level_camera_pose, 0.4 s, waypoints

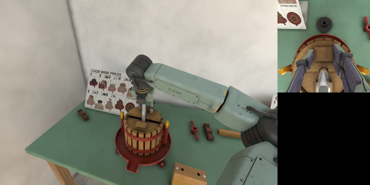R 35 369 500, 13 90 41, 95 0 -31, 43. Base. Camera 615, 0 51 86, 100 0 0
R509592375513590541595500469043 B500500500

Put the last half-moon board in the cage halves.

R509595375513590541595500469034
